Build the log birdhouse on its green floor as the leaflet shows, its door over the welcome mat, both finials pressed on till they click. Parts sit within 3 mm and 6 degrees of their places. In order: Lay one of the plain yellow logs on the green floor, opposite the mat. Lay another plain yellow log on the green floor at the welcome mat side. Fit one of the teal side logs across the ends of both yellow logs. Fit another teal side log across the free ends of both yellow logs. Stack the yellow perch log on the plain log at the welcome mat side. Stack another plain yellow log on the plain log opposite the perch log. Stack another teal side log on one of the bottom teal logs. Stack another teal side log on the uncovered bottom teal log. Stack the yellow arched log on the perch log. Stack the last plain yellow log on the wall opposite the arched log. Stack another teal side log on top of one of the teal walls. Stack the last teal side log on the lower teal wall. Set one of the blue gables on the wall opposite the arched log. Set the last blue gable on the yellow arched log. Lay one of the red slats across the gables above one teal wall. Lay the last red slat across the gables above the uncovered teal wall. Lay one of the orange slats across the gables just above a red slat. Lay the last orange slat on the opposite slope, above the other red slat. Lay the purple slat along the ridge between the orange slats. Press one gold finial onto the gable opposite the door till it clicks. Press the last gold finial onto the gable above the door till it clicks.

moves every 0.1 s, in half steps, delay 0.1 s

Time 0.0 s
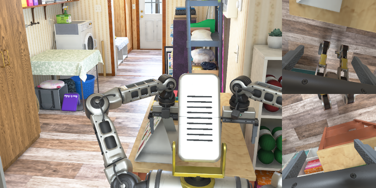C520 R585646501500600500402500521110e638604454 L523652532500600500598500479110e458609504

hold
R500496500 L500496500
R500488500e500488500 L500488500e500488500
R500476500e500474500 L500476500e500474500
R500464500e500462500 L500464500e500462500
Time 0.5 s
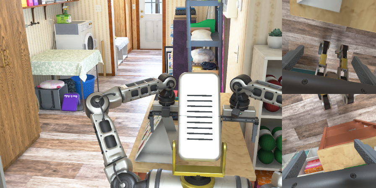C520 R585643502500600500402500521110e638601454 L523649532500600500598500479110e458606504

R500456500e500458500 L500456500e500458500
R500446500e498456499 L500446500e503454499
R500450500e498456499 L500450500e503456499
R500456500e500458500 L500456500e500458500
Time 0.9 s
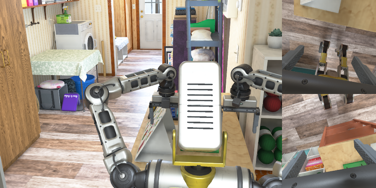C520 R585633502500600500402500521110e638592454 L523638532500600500598500479110e458597503

R500460500e500458500 L500460500e499460502
R500460500e500458500 L500460500e500458500
R500458500e500458500 L500458500e500458500
R500456500e500458500 L500456500e500458500
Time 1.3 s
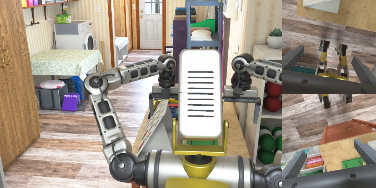C520 R585624501500600500402500521110e638583454 L523629532500600500598500479110e458588503

R500460500e500458500 L500460500e500458500
R500462500e500458500 L500462500e500458500
R500458500e500458500 L500458500e500458500
R500458500e500458500 L500458500e500458500
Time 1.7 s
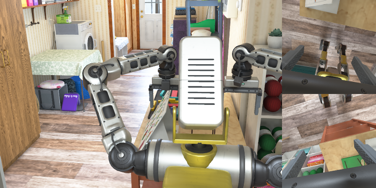C520 R585615502500600500402500521110e638574454 L523620532500600500598500479110e458579503

R500458500e502458501 L500460500e500458500
R500456500e500458500 L500458500e500458500
R500460500e500460500 L500458500e500460500
R500464500e500460500 L500462500e500462500
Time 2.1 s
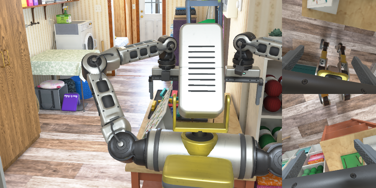C520 R585606502500600500402500521110e638565454 L523611532500600500598500479110e458570503

R500472500e502462501 L500470500e497462501
R500480500e504472502 L500482500e497472501
hold
hold
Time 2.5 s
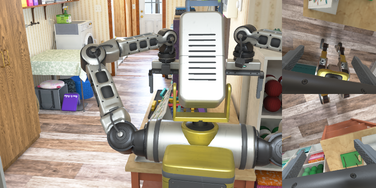C520 R585601501500600500402500521110e638559454 L523607532500600500598500479110e458564504

hold
hold
hold
R509500521
R519500544
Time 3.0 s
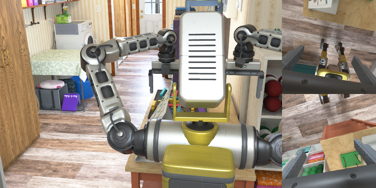C520 R585601502500600500402500521110e638560455 L523607532500600500598500479110e458564504

R530500570e491506533
R537500584e486508540
R536500582e485510541
R531500571e484510539
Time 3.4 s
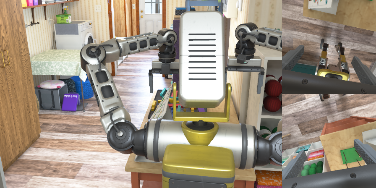C520 R592601517500600499402500521110e636562463 L523607532500600500598500479110e458564504

R524500553
R516500535
R508500516
R502500505
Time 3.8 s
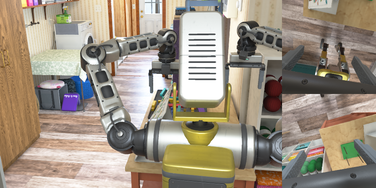C520 R596601527500600500402500521110e634563468 L523607532500600500598500479110e458564504

hold
hold
B500500501
B500500505
B500500511
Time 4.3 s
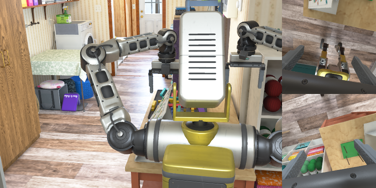C520 R596601528500600500402500520110e634563468 L523607532500600500598500480110e458564503

B500500518
B501500524
R497500501 B501500530
B501500536
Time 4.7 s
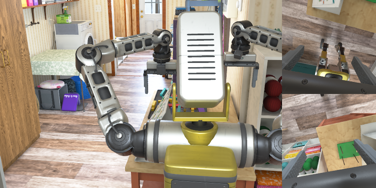C520 R589601532500600500401500514110e631563475 L516607531500600500599500487110e453564498

L498500499 B501500541
B501500547
B501500552
B501500557
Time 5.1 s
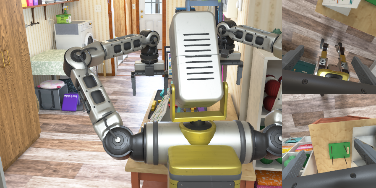C520 R575601538500600500400500500110e624563488 L503607528500600500600500500110e445564486

B501500561
B501500565
L498500499 B501500569
R498500499 B502500573
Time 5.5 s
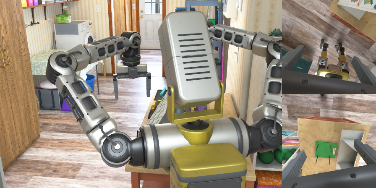C520 R554601544500600500402500481110e612563504 L485607520500600500598500519110e436564468

B502500576
B502500579
B501501581
B501501583
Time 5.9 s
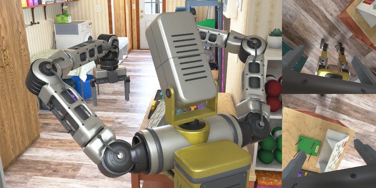C520 R527602546500600500409500459110e593563521 L466607506500600500591500542110e430564444

B502500585
B502500586
B502500587
B501500587
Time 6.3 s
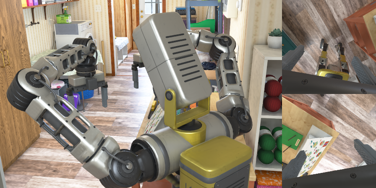C520 R499602541500600500422500437110e568563533 L449607487500600500577500563110e430564418

B502500587
B502500586
B502500585
B501500584
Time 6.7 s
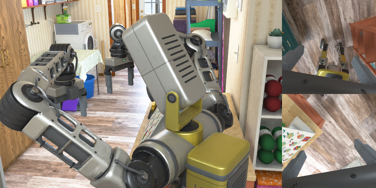C520 R472602528500600500441500419110e541563538 L438607463500600500559500581110e438564392

B501500582
B502500579
B502500576
B502500573
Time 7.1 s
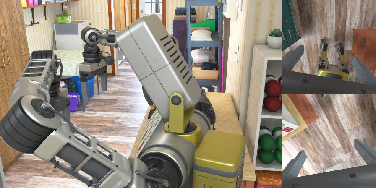C520 R451601511500600500462500408110e516563537 L434607440500600500538500593110e450564371

B501500570
B501500566
B501500562
B501500558
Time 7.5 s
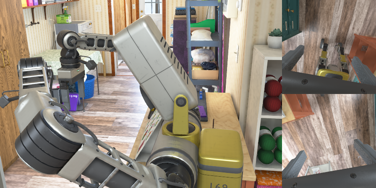C520 R437601493500600500481500402110e496563532 L434607420500600500519500598110e464564355

B501500553
B501500547
L499500502 B501500541
R501500503 B501500536
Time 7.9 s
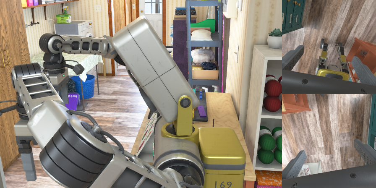C520 R429601479500600500495500400110e482563525 L437607406500600500504500600110e476564346

B501500531
B501500525
B500500519
R499500502 B500500513
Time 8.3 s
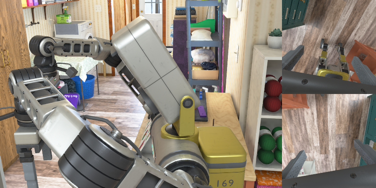C520 R426601471500600500503500400110e475563521 L439607399500600500497500600110e482564342

L501500503
B501500500
L499500502 B504500495
B509500491
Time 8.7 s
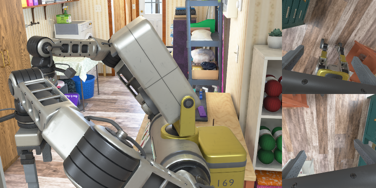C520 R426601470500600500504500400110e474563521 L439607398500600500496500600110e482564342

B514500486
B519500481
B523500476
R499500502 B527499471
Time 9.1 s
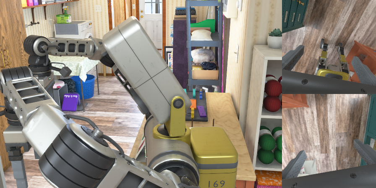C520 R420601476500600500498500400110e471563524 L429607403500600500501500600110e470564344

B531499467
B535499462
B539499458
L499500502 B543498454
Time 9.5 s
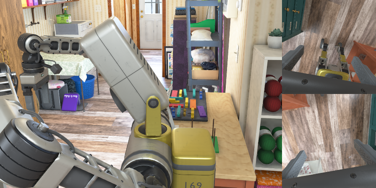C520 R411601488500600500487500401110e467563531 L412607415500600500512500599110e445564352

B547498450
B550497446
R501502503 B554497443
R501500503 B557497440
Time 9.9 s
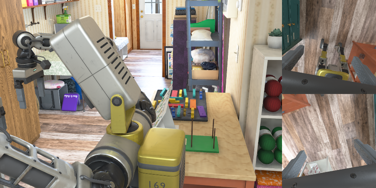C520 R399601508500600500472500404110e461563541 L389607435500600500528500596110e412564368

B560497436
B562496433
L499500502 B565496430
B567496428
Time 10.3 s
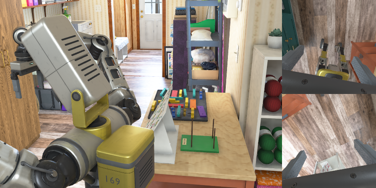C520 R390601534500600500453500411110e457563554 L365607465500600500546500589110e375564395

B570495426
B571495424
L501500503 B573495422
B574495421
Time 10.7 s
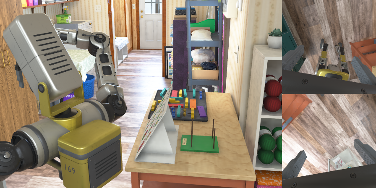C520 R385601566500600500435500424110e455563571 L346607505500600500565500576110e339564434

B575494420
B576494419
B577494418
B577494418
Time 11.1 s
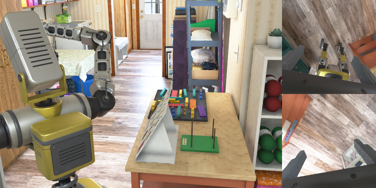C520 R389601601500600500418500442110e458563588 L336607550500600500581500558110e312564483

B576494418
B576494418
B575495419
B575495420
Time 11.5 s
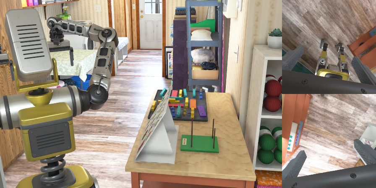C520 R400601633500600500407500464110e464563604 L337607597500600500593500537110e298564538

B574495421
B573495422
B571495424
B569495426
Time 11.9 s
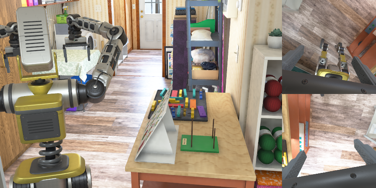C520 R418601661500600500401500486110e474563618 L348607641500600500599500514110e297564592

B566495429
B564496431
B562496434
B559497437
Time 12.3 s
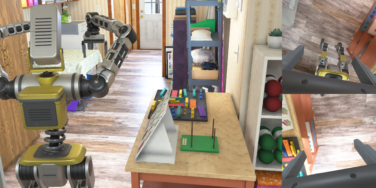C520 R440601682500600500400500507110e485563628 L367607676500600500600500493110e306564639

B556497440
B553497443
B549498447
B545498451
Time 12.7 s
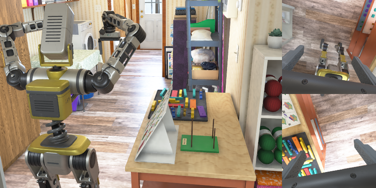C520 R460601695500600500403500524110e496563634 L388607702500600500597500476110e321564675

B542498455
B539499460
R500500500 B534499464
L498500499 B530499468
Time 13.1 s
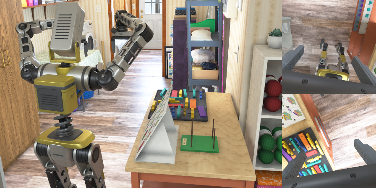C520 R476602703500600500407500536110e504563638 L405607718500600500594500465110e336564700

B526499472
B521500477
L497500501 B517500482
R496500498 B512500487
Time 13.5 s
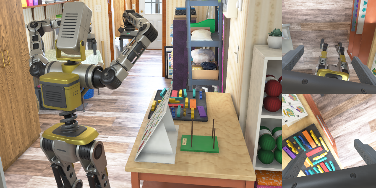C520 R486601706500600500409500542110e509563639 L416607727500600500591500458110e346564713

B508500492
B503500496
hold
hold
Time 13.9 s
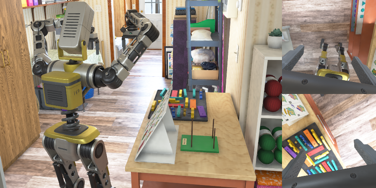C520 R488602706500600500410500544110e510563639 L418607728500600500590500457110e348564716

hold
R501500503 L500500500
hold
hold
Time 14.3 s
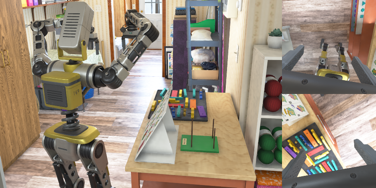C520 R488601706500600500410500544110e510563640 L418607728500600500590500457110e348564716

hold
R506512500500512500460
R512528503500528500460
R518542503500542500460
R523552503500552500460
